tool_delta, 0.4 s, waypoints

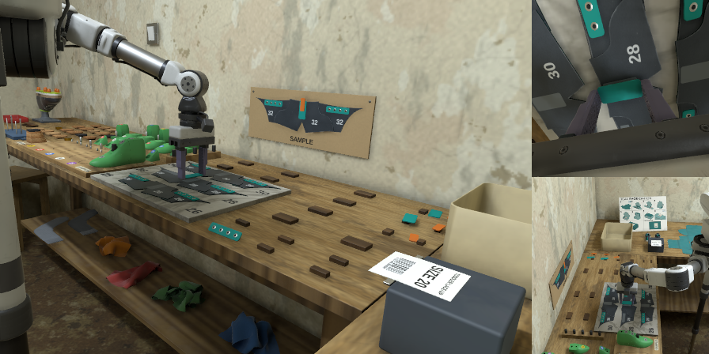R -178 243 972, 0 100 0, -66 0 -75, 55. Base. Camera 280, 1 24 97, 100 -6 0

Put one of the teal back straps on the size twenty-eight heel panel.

R500500506499500500515 B500500500
